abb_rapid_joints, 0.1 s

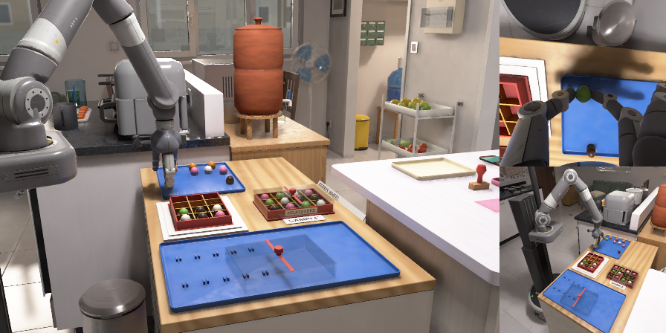R joints -36 36 -13 118 9 31 -75, 484 194 52, 0 0 -100, 22 97 0, 27, tips 0 -25 176, 30 125 157, 0 25 177, -30 125 157. Torso joints 808. Base. Camera -8 -1214 535, 47 83 -29, 87 -50 -1
MoveAbsJ [-36.2,36.4,-13.3,118.3,8.9,31.3,-74.8], vmax, fine, tool0;
g_MoveTo 27.0;
Set_thumb [0.0,-24.9,176.3];
Set_index [30.3,124.6,157.1];
Set_middle [0.0,25.4,177.4];
Set_ring [-30.3,124.6,157.1];
Set_torso [807.6];
Set_base [0.0,0.0,0.0];

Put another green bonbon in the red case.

MoveAbsJ [-32.8,33.1,-13.6,119.2,4.0,34.2,-82.6], vmax, fine, tool0;
g_MoveTo 12.1;
Set_thumb [0.0,-20.9,175.3];
Set_index [30.3,124.8,156.6];
Set_middle [0.0,19.8,175.7];
Set_ring [-30.3,124.8,156.6];
